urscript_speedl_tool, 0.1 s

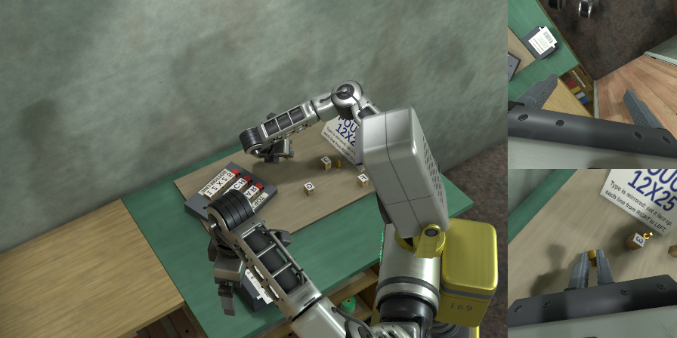R 47 1390 1332, 48 75 46, 87 -38 -31, 14. L -70 1005 635, 0 100 0, -23 0 -97, 110. Base. Camera 1453, -3 74 67, 100 4 0

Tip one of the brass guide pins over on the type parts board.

speedl(in_tool([0.024, -0.089, 0.104, 0.37, 0.52, 1.14]), a=5) # right
rq_move(255) # right
speedl(in_tool([0.000, 0.000, 0.000, 0.00, 0.00, 0.00]), a=5) # left
rq_move(0) # left
set_base([0.000, 0.000, 0.00])
